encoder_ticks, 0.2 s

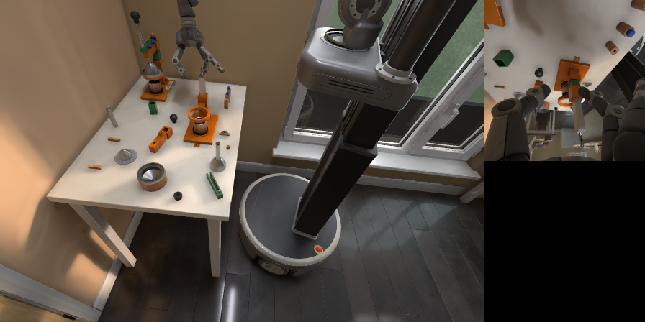R joints -6 62 -29 83 24 82 87, 604 -47 941, -23 38 -90, -90 -44 4, 52, tips 0 -39 176, 30 125 157, 0 37 178, -30 125 157. Torso joints 915. Base. Camera 113 766 1426, 18 -65 -74, -93 -35 8
1985,2759,1714,2997,2324,2980,3042,52,0,-39,176,30,125,157,0,37,178,-30,125,157,915,0,0,2048

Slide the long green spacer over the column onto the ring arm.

1938,2785,1695,2944,2336,2928,3091,52,0,-39,176,30,124,158,0,36,178,-30,125,157,915,0,0,2048
